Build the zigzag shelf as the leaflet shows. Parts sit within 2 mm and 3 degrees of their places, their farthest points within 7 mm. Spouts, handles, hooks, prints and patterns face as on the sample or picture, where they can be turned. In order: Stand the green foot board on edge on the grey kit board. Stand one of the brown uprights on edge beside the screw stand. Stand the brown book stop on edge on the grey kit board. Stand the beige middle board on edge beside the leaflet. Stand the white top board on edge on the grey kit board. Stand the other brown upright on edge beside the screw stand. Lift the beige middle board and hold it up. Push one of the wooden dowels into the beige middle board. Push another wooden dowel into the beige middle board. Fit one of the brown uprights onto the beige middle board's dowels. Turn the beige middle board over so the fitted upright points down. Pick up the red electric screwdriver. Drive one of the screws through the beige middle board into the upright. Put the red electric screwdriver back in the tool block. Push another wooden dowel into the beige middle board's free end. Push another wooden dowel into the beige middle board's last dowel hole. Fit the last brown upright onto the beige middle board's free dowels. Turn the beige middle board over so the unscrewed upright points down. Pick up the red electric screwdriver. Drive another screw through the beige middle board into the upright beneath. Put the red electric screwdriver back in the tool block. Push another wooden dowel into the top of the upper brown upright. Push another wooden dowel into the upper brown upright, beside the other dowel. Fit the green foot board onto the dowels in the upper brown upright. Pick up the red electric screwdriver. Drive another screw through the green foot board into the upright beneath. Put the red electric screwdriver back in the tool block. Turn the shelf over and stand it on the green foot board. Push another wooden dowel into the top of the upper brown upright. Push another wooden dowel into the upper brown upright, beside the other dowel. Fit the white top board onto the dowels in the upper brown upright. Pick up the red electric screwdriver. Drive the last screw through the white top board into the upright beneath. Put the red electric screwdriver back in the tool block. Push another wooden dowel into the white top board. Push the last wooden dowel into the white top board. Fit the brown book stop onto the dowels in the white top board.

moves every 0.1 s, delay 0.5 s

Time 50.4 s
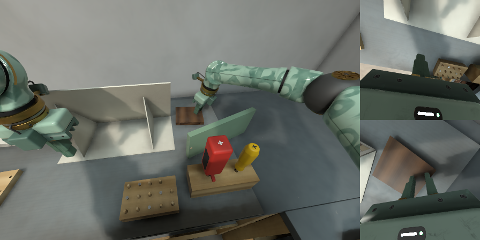C545 R521606370480597516563500578025e584541311 L431577294500600500599500516000e377509245 E491545

R502508496499496500500
R502508496499496499500
R503508496498496499500
R503508496498496499500
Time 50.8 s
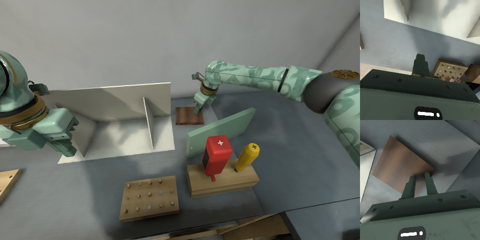C545 R521606370481597516561499579025e584540312 L431577294500600500599500516000e378509245 E491545

R503507497499496499500
R503507497
hold
hold
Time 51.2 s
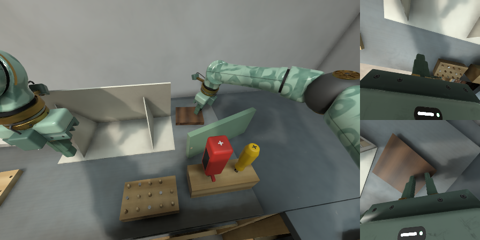C545 R521606369479597515557500582026e585540311 L431577294500600500599500516000e378509245 E491545

hold
R503507498499499499500
R503507497499497499500
R504507497499496499500
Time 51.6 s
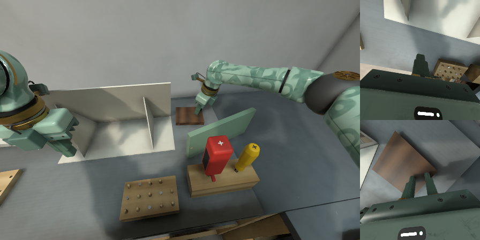C545 R521606369479597514554500584025e585541311 L431577294500600500599500516000e378509245 E491545

R504508497499496499500
R504508497499497499500
R504508497499497498500
R504508498499496498500
R503508498499496499500
hold
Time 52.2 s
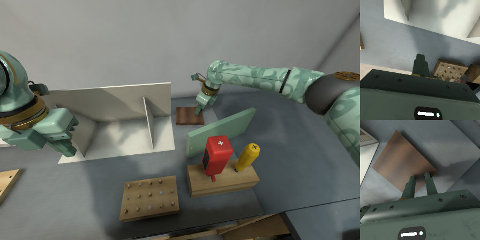C545 R522606369478597513551500586025e586541311 L431577294500600500599500516000e378509245 E491545

hold
R503504498
R503500498
R502493499499499499500
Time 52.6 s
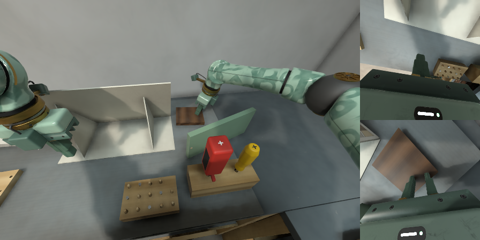C545 R522606368478597512547500588025e586542311 L431577294500600500599500516000e378509245 E491545

R498485499499498499500
R491479497500493500500
R484479496500487500540
R476482495500481501540
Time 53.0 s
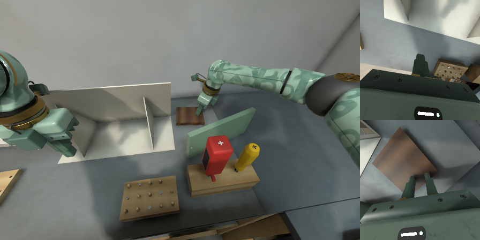C545 R522606368478597512546500589025e586541311 L431577294500600500599500516000e378509245 E491545

R469485494500476501540
R468488493500475502540
R471489493501478502539
R478492495501483502500
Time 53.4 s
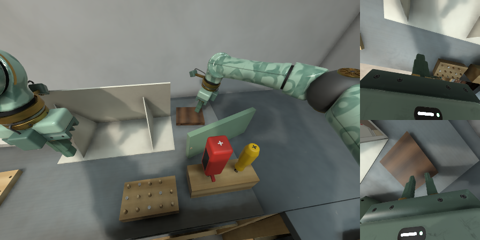C545 R519599367477597509537500593031e584538311 L431577294500600500599500516000e377509245 E491545

R486494497501489501500
R493497498500495501500
R498499499
R501500500500500500500e500497500
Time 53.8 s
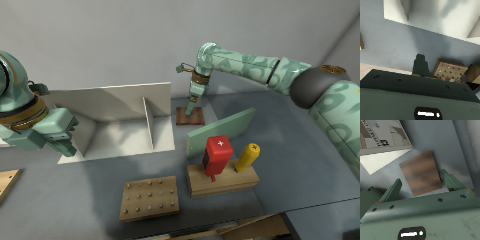C545 R506593364473596500503501600110e574538313 L431577294500600500599500516000e378509245 E491545

hold
hold
hold
hold
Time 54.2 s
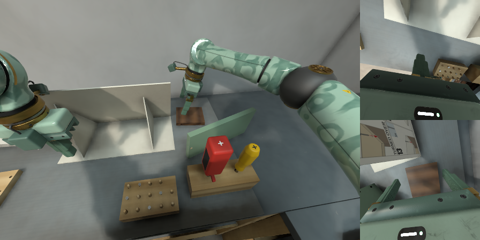C545 R502592363472596498493500600110e570539314 L431577294500600500599500516000e377509245 E491545

R501508499503500500500
R501517499505501500500
R502525499506502500500
R502527500507502500500
R501524500505501500500
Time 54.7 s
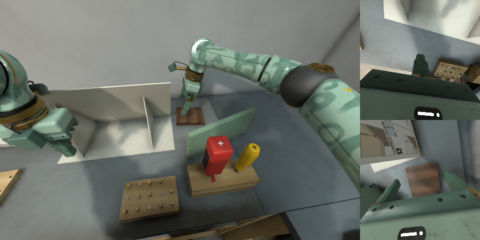C545 R503592363472596498493500600110e570538314 L431577294500600500599500516000e377509245 E491545

R500517500
R500509502
R500503504
R500501504498500500500
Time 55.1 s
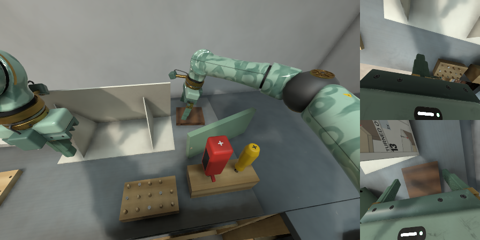C545 R503603363472596508495490599110e575542313 L431577294500600500599500516000e377509245 E491545

R500503503495500500500
R500505502494500500500
R500505501494500500500
R500507500496500500500
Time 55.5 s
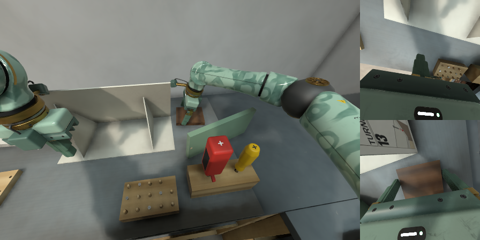C545 R503606364472596508495490599110e574545313 L431577294500600500599500516000e377509245 E491545

R500508499
hold
hold
hold
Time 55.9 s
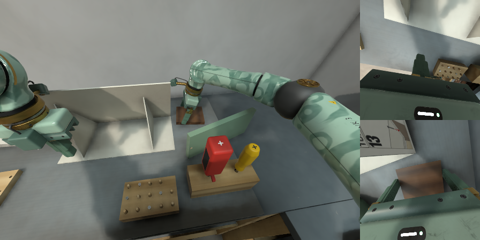C545 R503608365472596500495498600110e570547314 L431577294500600500599500516000e377509245 E491545

hold
R499501500500500500490
R500501500500500500490
R500501500500500500490
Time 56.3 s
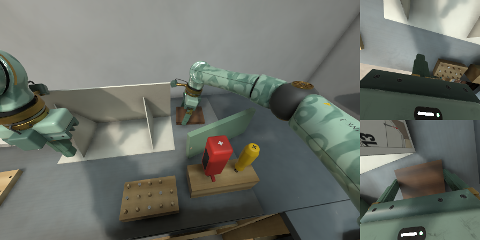C545 R503610365473596499495500600110e569548314 L431577294500600500599500516000e377509245 E491545

hold
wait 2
R500498499 L505494502500500499500
R500493499 L511488505501500497513
R500483500 L521481509501500493500
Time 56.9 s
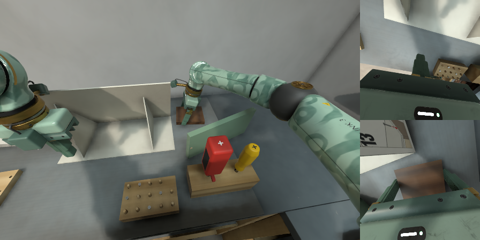C545 R503610365473596499495500600110e569548314 L431577294500600500599500516000e377509245 E491545

R500472499e502482501 L531475513502500488528
R500462498 L540472517503500484500
R500454498500501500500 L546470520503500482510
R500448498 L550470521503500481500
R500444497499502501500 L550470522503500481500
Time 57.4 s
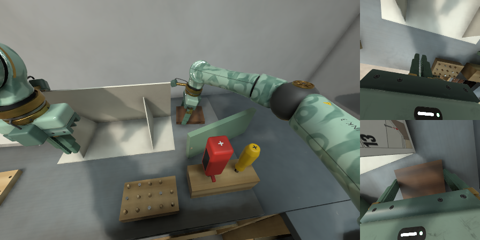C545 R503605365472596499495500600109e569546314 L437571297507600501598493516028e379507246 E491545

R500442497 L550470522504500480500
R501443498500501501500 L550469522504500480500
R500443498500501500500e492468494 L549469522503500481500
R500444497500502500500e489467494 L548469521503500482500
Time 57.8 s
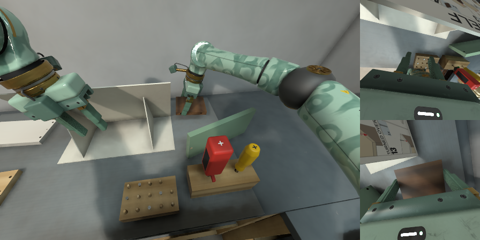C545 R503589365472596499496500600109e570536314 L454560304529596504594471516045e384505253 E491545

R500447496499504501500 L544470519503500485500e517510524
R500454494499507503500 L538474517503500487500
R500466491497512505500e506489496 L528481513502500490500e513510517
R501477488496517506500 L518487508501500494500e509508512
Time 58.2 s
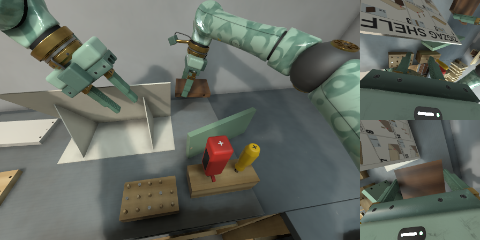C545 R503565364471596499499500600109e569524312 L475548314553584508583446514045e390506262 E491545

R501488485494522508500 L509493504e504507507
R501495483492525510500
R501498482491526511500 L501499499501499499500
R501499482490526511500 L500500499
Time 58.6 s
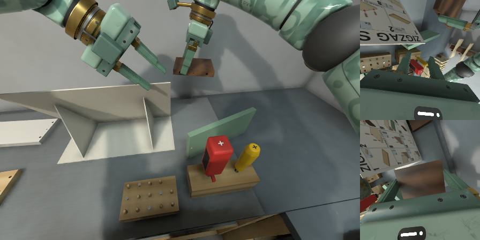C545 R503546362467595500510503599109e568514310 L490537322568573511572431512045e397509271 E491545

R500499482489526512500
R500499483488525512500
R501499482487525513500
R501500482486524513500
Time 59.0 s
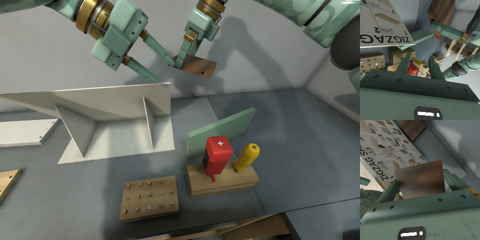C545 R503542355454589505546518587109e581514307 L493536323570571512570429512045e398511273 E491545

R502504481486523513500
R501509481485522513500
R501513480486520512500
R502516482487518511500
